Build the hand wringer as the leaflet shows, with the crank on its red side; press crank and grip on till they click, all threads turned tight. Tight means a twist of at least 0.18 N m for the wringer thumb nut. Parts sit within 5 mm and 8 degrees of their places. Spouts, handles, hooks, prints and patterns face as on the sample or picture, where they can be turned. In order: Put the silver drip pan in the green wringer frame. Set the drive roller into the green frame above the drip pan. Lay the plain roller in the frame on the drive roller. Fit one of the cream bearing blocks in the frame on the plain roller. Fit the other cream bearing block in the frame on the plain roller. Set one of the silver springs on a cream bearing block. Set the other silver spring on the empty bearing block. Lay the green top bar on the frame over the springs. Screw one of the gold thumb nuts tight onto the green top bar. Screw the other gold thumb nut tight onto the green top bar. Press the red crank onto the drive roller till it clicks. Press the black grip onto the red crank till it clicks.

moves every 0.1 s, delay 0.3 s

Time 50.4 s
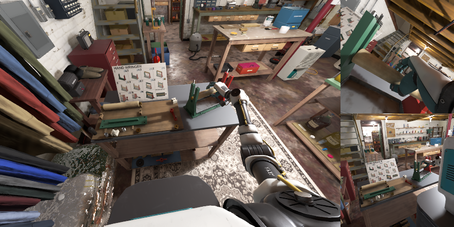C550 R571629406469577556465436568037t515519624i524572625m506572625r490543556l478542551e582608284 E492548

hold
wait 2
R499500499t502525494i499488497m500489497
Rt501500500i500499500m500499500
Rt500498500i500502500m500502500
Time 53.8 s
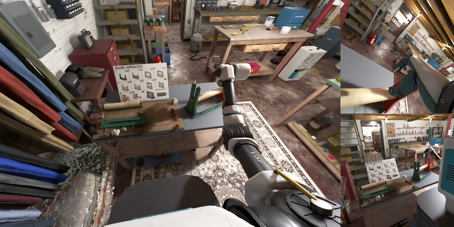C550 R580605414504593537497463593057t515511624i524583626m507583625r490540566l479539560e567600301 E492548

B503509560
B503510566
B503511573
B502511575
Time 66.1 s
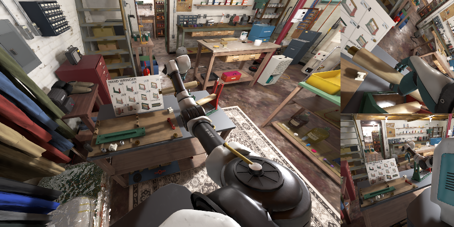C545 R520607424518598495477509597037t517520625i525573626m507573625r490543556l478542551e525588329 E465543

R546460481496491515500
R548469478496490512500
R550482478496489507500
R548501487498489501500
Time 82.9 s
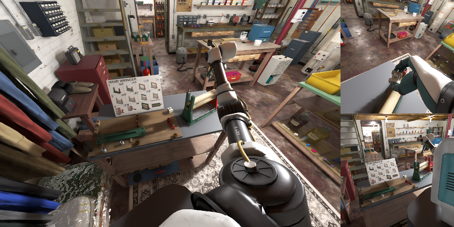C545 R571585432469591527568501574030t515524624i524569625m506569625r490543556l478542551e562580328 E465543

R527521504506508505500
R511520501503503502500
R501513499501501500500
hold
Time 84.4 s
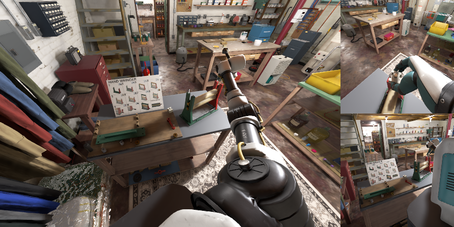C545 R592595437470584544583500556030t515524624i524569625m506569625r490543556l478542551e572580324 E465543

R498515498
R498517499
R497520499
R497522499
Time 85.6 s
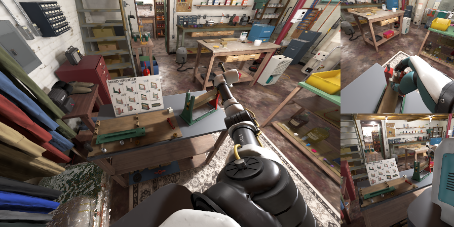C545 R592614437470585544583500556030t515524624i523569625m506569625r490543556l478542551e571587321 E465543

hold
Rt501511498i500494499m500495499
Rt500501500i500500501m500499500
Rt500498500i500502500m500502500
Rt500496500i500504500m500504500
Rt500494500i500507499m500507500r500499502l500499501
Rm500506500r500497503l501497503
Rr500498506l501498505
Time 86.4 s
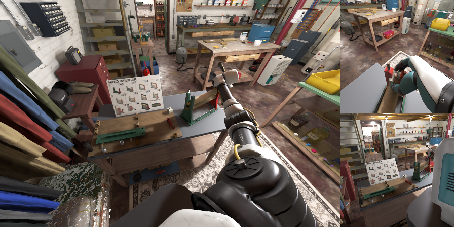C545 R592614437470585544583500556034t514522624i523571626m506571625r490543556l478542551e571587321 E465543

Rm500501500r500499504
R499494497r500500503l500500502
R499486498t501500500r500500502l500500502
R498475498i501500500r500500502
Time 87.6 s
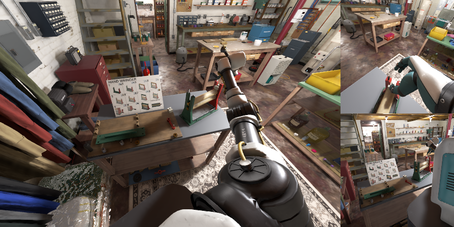C545 R591591435475589538579496561046t515516624i524577625m506578625r490540566l478539559e571579324 E465543

R459502501494483488500
R456505502494483488500
R453509503495483489500
R451513503495483489500
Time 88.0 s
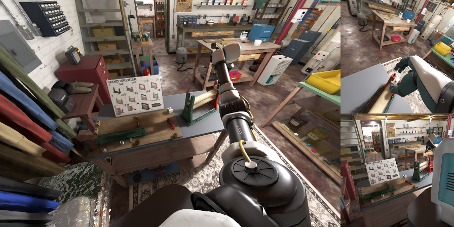C545 R580586433484596525564491577046t515516624i524577625m506578625r490540566l479539559e563578328 E465543

R451516503495482490500
R451518502494482490500
R451520501494482490500
R451523498494482490500
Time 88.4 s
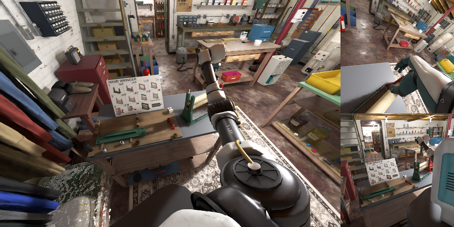C545 R562590434495599515542488590046t515516624i524577625m506578625r490540566l479539559e552580331 E465543

R453527496493482491500
R456531493493482491500
R458533490495482491500
R459535487497482491500
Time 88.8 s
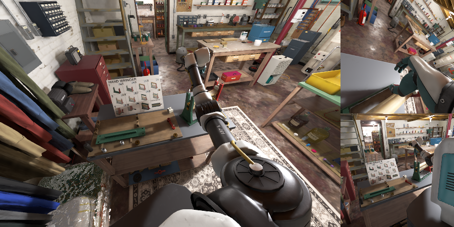C545 R544598433506600507517492598046t515516624i524577625m506578625r490540566l479539559e540583332 E465543

R460536485499482491500
R461537484501481491500
R461539484502481490500
R461541483503482489500
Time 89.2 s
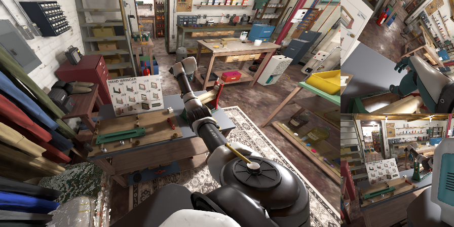C545 R528611429517598503491498600046t515516624i524577625m506578625r490540566l479539559e532589329 E465543

R463543482504483489500
R466545481505484489500
R470546481505485488500
R475541483504488489500
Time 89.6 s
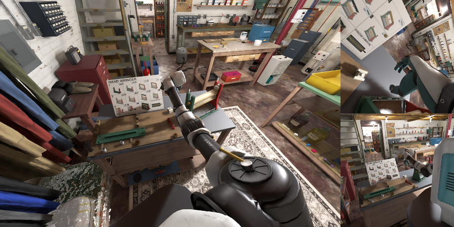C545 R513626423529595513466498594046t515516624i524577625m506578625r490540566l479539559e526601321 E465543

R482530487503491491500
R489518492502494495500
R494510496
hold
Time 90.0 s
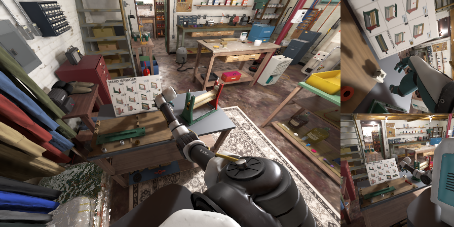C545 R503642416540588525449499586046t515516624i524577625m506578625r490540566l479539559e522612311 E465543

hold
hold
hold
R499501501500500499500
hold
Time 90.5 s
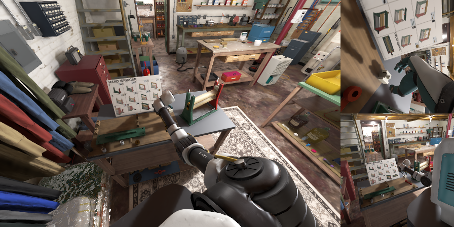C545 R501645415541587528445499584046t515516624i524577625m506578625r490540566l479539559e521614308 E465543

R499501500
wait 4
R499509501
R499518501
R499524501
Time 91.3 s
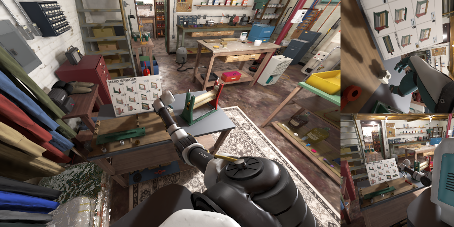C545 R502645415542586528445499584046t515516624i524577625m506578625r490540566l479539559e520614308 E465543

R499525500
R499521500
R498515500
hold
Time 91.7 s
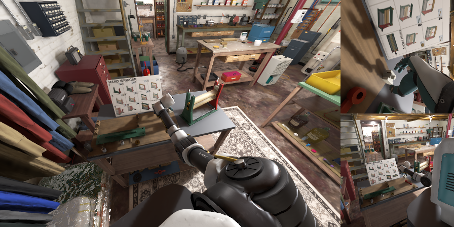C545 R502651415542586528445500584046t515516624i524577625m506578625r490540566l479539559e520615307 E465543

R498503500
hold
hold
hold
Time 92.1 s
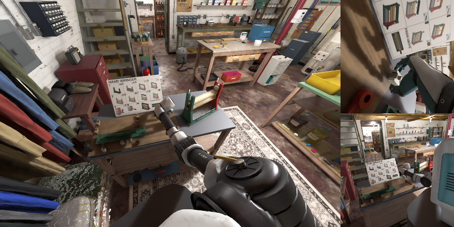C545 R502656415542586528445500584046t515516624i524577625m506578625r490540566l479539559e520615307 E465543

hold
R499501500
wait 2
Rt500505500i500496500m500495500
hold
Rt500505500i500495500m500495500
Rt500504500i500496500m500495500
Rt500504500i500496500m500495500
Rt499500500i500496500m500494500
Ri500501500m500499499
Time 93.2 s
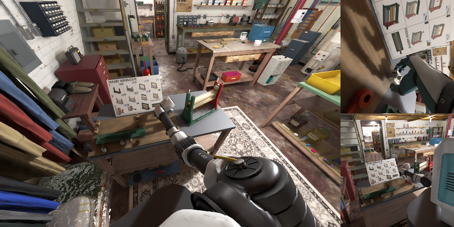C545 R502656415542586528445499584037t515521624i524573625m506573625r490540566l479539559e520615307 E465543

Rt500509498i499498499m500496498r500500499l500500499
Rt502519496i499494499m500494498r500500497l500500498
Rt502523494i499490498m500490497l501500497
R499499500m500489496r500500497
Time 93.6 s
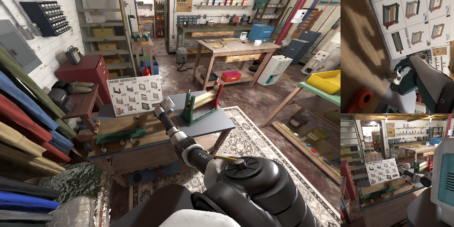C545 R502656415542586528445499584033t515521625i524570625m506569626r490540566l479539559e520615307 E465543

R499495500i499489497m499488495r500500497l501501497
R499487500m499488496r500500497
R499479500r500500497l500500498
R498474500t502521494r500500497l500500498
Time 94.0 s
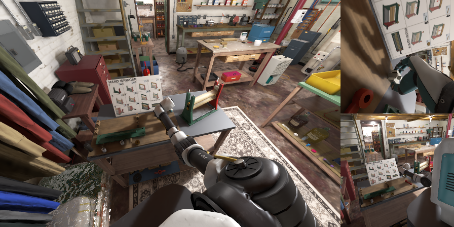C545 R502656415542586528445499584030t515524624i524570625m507570626r490540563l479539557e520615307 E465543

R498476500
R499483500
Rr500501498l500501498
hold
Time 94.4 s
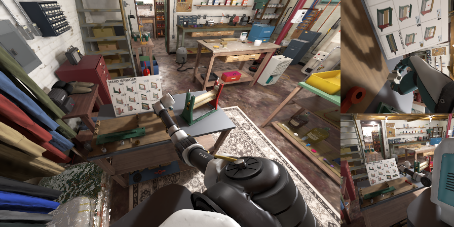C545 R502648415542586528445499584030t515524624i524569625m506569625r491540559l479540554e521615307 E465543

hold
Rr499501499l500501499
hold
hold
R499492504500497501500r500502500
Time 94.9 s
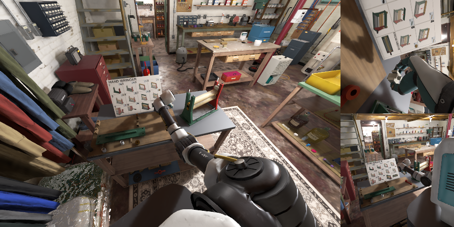C545 R502643415542586528445499584030t515524624i524569625m506569625r490541556l478541551e521614308 E465543

R500482508501493501500
R502467513501488501500
R502460513501483501500
R503453511501480502500
R502454506500479501500
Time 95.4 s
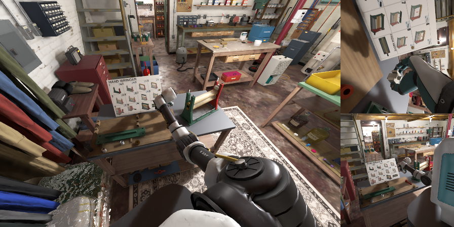C545 R502639417539587531440498580030t515524624i524569625m506569625r490543556l478542551e522613309 E465543

R502455502498479501500
R502460497497479500500
R504465493497479499500
R506469489498479499500
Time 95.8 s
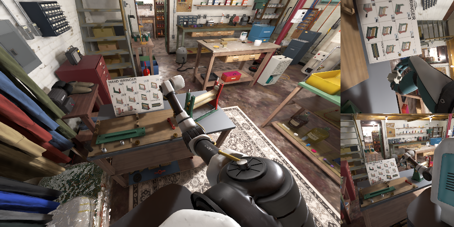C545 R503620421528587541421497562030t515524624i524569625m506569625r490543556l478542551e528608316 E465543

R508473487498479499500
R510474485498479499500
R512477484498479499500
R514479483499479499500
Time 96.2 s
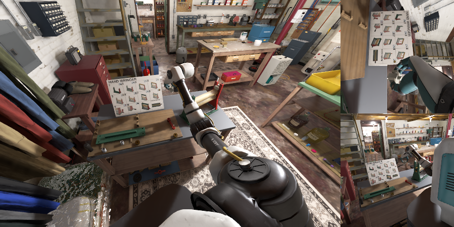C545 R505606418517588545407499537030t515524624i524569625m506569625r490543556l478542551e537601322 E465543

R516480482499479499500
R518479480500479499500
R518478479500479500500
R517479479499479500500
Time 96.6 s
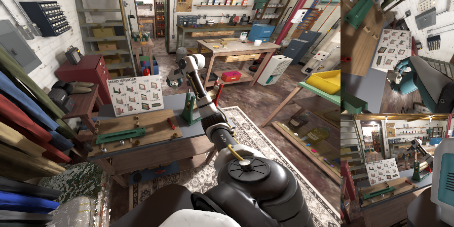C545 R510596412505588547400501508030t515524624i524569625m506569625r490543556l478542551e549595325 E465543

R517481480499479500500
R519485481498480499500
R523493484498480499500
R528501487498480499500
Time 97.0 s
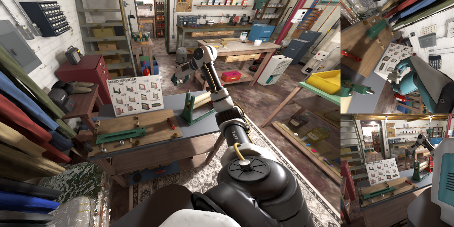C545 R517587403492588547402502479030t515524624i524569625m506569625r490543556l478542551e562587325 E465543

R534512492499481501500
R536519495500484503500
R526522498500490502500
R511520499500495501500
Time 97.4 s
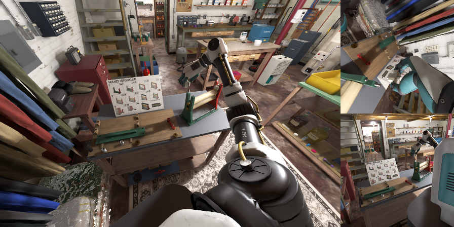C545 R527585397480589542412503453030t515524624i524569625m506569625r490543556l478542551e571579325 E465543

R500513499
hold
hold
hold
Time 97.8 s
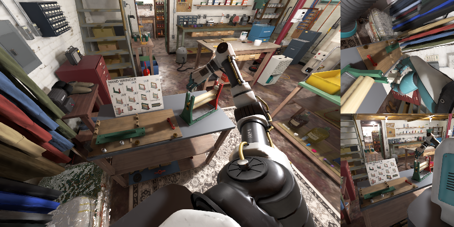C545 R535592396472588539419500442030t515524624i524569625m506569625r490543556l478542551e577576322 E465543

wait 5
R498501499
hold
hold
R498505500501500501500
R498509501502500502500
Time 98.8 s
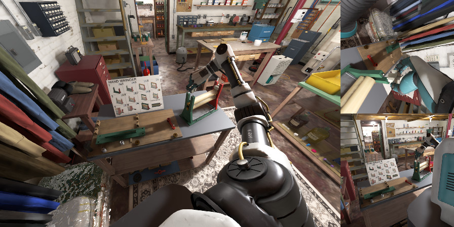C545 R535593396473588539419500442030t515524624i524569625m506569625r490543556l478542551e578577322 E465543

R498513500
R498514500501500501500
R498515499
R499515499
R499515500
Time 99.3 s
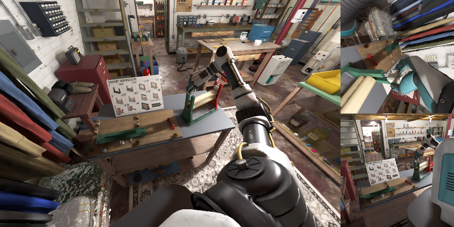C545 R535595397471587540418500442030t515524624i524569625m506569625r490543556l478542551e579577320 E465543

R499516500
R498520499
R498523499
R498523499
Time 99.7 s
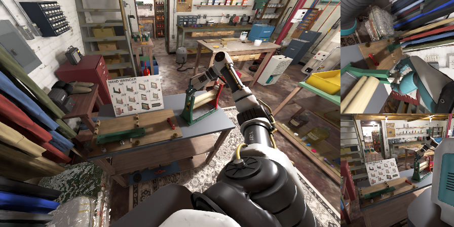C545 R535601397471587541419499442030t515524624i524569625m506569625r490543556l478542551e580579319 E465543

R498521500
R498517499
R498513499
hold
